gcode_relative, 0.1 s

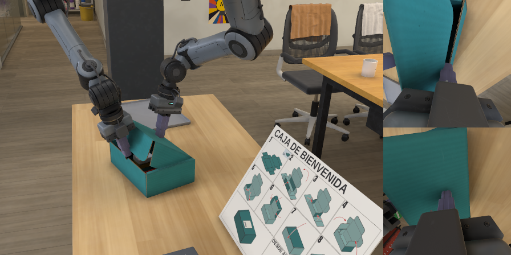R 272 9 133, -21 12 -97, 84 -49 -24, 0. L 166 70 100, 24 -14 -96, -83 48 -28, 0. Base. Camera -766 -605 706, 82 40 -42, 44 -90 2

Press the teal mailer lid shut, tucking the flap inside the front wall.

T1 G91 G1 X-1.9 Y0.1 Z-2.8 A0.0 B0.0 C0.0 S0.1
T2 G91 G1 X0.0 Y0.0 Z0.0 A0.0 B0.0 C0.0 S0.2
